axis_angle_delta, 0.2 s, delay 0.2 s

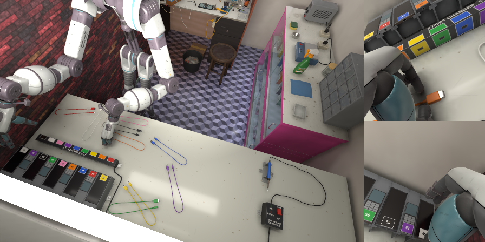R 860 -9 245, 0 0 -100, 100 0 0, 119, tips 21 -14 152, 30 130 154, 6 130 155. L 612 260 2, 2 -9 -100, -97 -26 1, 14, tips 25 -34 133, 26 -83 136, 9 -54 93. Base. Camera 853 858 1102, -46 -20 -86, -47 88 5

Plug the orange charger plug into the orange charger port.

right position: 0.1 0.0 0.0
left position: -0.1 1.4 2.7; rotation: 0.57 -0.82 0.00 0.3; gripper: 1.2; thumb: -0.1 -0.2 0.1; index: 0.1 0.3 0.0; middle: 0.0 0.0 0.0
base: 0.0 0.0 0.0
